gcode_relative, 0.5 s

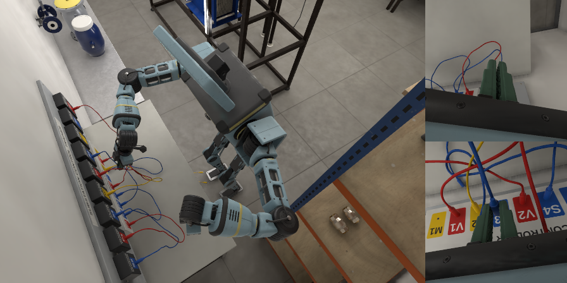R 597 -60 990, 47 0 -88, -1 100 0, 12. L 427 381 1141, 6 -3 -100, 42 91 0, 3. Base. Camera 452 580 2128, -24 -41 -88, -86 51 -1

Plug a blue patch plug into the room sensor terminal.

T1 G91 G1 X18.1 Y0.2 Z-54.1 A0.0 B0.0 C0.0 S0.0
T2 G91 G1 X0.0 Y0.0 Z0.0 A0.0 B0.0 C0.0 S6.5
